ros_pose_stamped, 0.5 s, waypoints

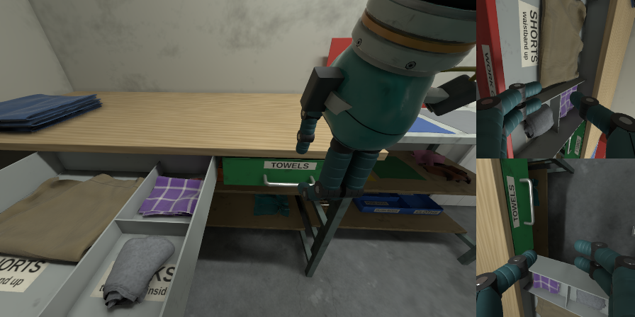R 389 -97 920, 42 3 -91, -91 -2 -42, 46, tips 0 -32 145, 12 31 146, -12 31 146. L 256 385 859, 77 -3 -63, 63 -3 77, 34, tips 0 26 145, 12 -25 147, -12 -25 147. Base. Head 0 33. Camera 197 0 1055, 84 0 -54, 0 -100 0
right_pose: {position: {x: 0.3887, y: -0.0969, z: 0.9201}, orientation: {x: -0.701, y: 0.679, z: -0.144, w: 0.162}}
right_gripper: {position: 0.0458}
right_thumb: {thumb_x: 0.0000, thumb_y: -0.0318, thumb_z: 0.1454}
right_index: {index_x: 0.0115, index_y: 0.0309, index_z: 0.1464}
right_middle: {middle_x: -0.0115, middle_y: 0.0311, middle_z: 0.1462}
left_pose: {position: {x: 0.2556, y: 0.3852, z: 0.8588}, orientation: {x: 0.653, y: 0.624, z: 0.298, w: 0.309}}
left_gripper: {position: 0.0344}
left_thumb: {thumb_x: 0.0000, thumb_y: 0.0263, thumb_z: 0.1451}
left_index: {index_x: 0.0115, index_y: -0.0251, index_z: 0.1466}
left_middle: {middle_x: -0.0115, middle_y: -0.0253, middle_z: 0.1466}
base: {forward: 0.0000, left: 0.0000, turn_left: 0.000}
head: {pan: 0.000, tilt: 0.576}

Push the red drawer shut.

right_pose: {position: {x: 0.3891, y: -0.0968, z: 0.9198}, orientation: {x: -0.701, y: 0.679, z: -0.144, w: 0.162}}
right_thumb: {thumb_x: 0.0000, thumb_y: -0.0323, thumb_z: 0.1453}
right_index: {index_x: 0.0115, index_y: 0.0306, index_z: 0.1463}
right_middle: {middle_x: -0.0115, middle_y: 0.0316, middle_z: 0.1461}
left_pose: {position: {x: 0.1859, y: 0.3888, z: 0.8427}, orientation: {x: 0.626, y: 0.600, z: 0.344, w: 0.359}}
left_gripper: {position: 0.0350}
left_thumb: {thumb_x: 0.0000, thumb_y: 0.0266, thumb_z: 0.1452}
left_index: {index_x: 0.0115, index_y: -0.0255, index_z: 0.1467}
left_middle: {middle_x: -0.0115, middle_y: -0.0254, middle_z: 0.1466}
base: {forward: 0.0001, left: 0.0000, turn_left: 0.000}
